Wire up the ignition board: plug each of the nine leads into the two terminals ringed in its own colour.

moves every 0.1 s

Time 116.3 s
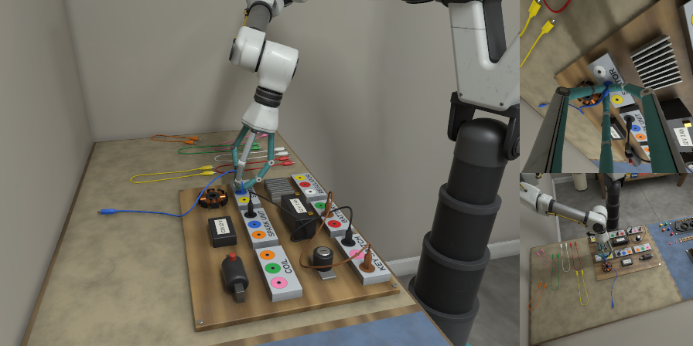C527 R486612454471595493566514426006t500491699i508505700m491505699e512506539

Rt498519492
Rt498519493
Rt498519493
Rt498519493
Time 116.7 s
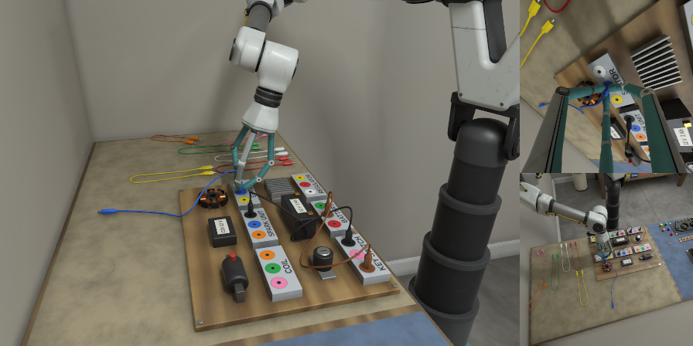C527 R486612454471595493566514426006t500491699i508505700m491505699e512506539

R501502500t498519493m526483486
R501498500t498519493
R501496500t498519493
Rt498519493
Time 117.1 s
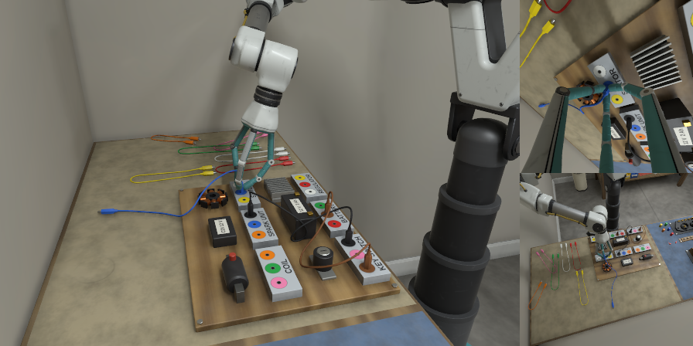C527 R486612454471596493566514426006t500492699i509506700m492505699e512506539

Rt498519493i481489492
Rt498519493
Rt498519493
Rt498519493
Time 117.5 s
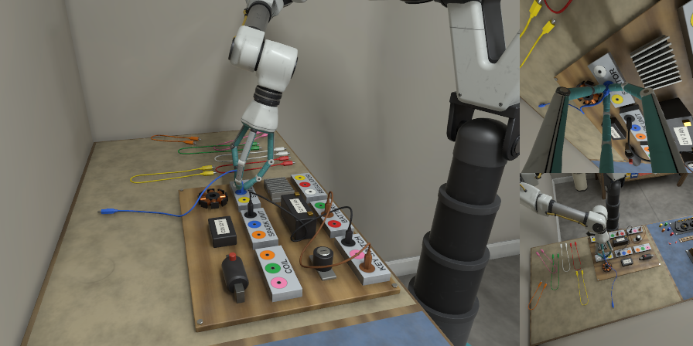C527 R486612454471596493566514426006t500492699i509506700m492506699e512505539

Rt500495499i506503500m495503500
Rt500496499i505503499m495502499
Rm495502499
Rt500494500i505503500m494503500
